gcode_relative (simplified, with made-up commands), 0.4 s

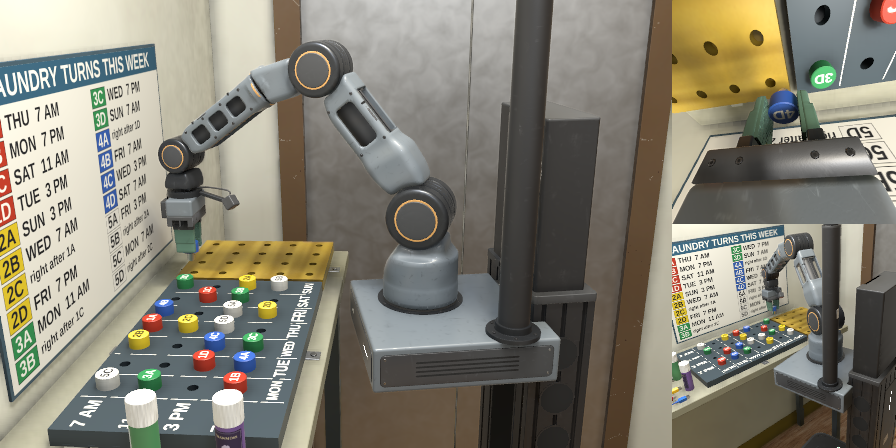R 502 -192 95, 0 0 -100, 19 98 0, 32. Base. Camera 328 1158 540, -9 -95 -29, -99 10 -2

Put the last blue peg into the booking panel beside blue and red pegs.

G91 G1 X14.0 Y80.7 Z-2.4 A0.0 B0.0 C0.0 S22.1
